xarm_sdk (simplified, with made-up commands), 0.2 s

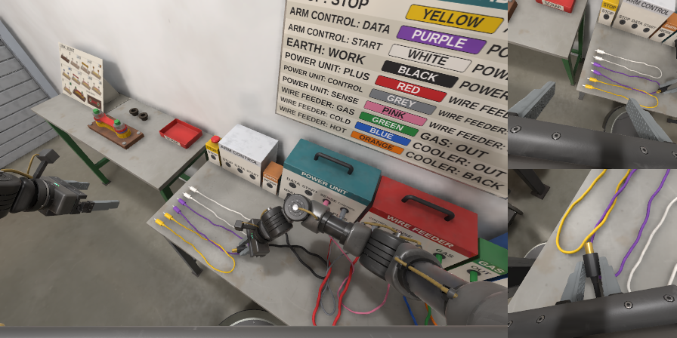R 391 38 43, -7 50 -86, 99 17 2, 23. L 441 416 316, 51 -27 -82, -48 -88 0, 110. Base. Head 0 51. Camera 127 1 820, 62 0 -78, 0 -100 0
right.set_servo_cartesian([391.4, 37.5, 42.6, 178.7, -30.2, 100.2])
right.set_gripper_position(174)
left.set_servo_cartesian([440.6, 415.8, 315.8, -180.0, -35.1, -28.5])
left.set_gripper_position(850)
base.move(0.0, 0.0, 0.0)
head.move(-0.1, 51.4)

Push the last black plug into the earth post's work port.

right.set_servo_cartesian([393.5, 37.0, 46.4, 178.6, -30.6, 98.3])
right.set_gripper_position(4)
left.set_servo_cartesian([440.2, 415.6, 316.2, -179.9, -35.1, -28.5])
head.move(-0.1, 51.3)
